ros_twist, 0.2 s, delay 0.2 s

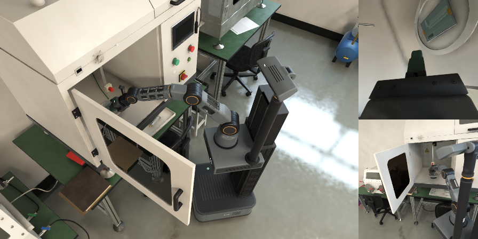R 741 -183 122, 73 -18 -66, -67 -34 -66, 0. Camera 511 908 1306, -10 -62 -78, -99 16 0

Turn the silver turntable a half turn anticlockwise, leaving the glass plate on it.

twist: {linear: {x: 0.038, y: -0.012, z: -0.026}, angular: {x: 0.07, y: -0.05, z: -0.04}}
gripper: {position: 0.000}
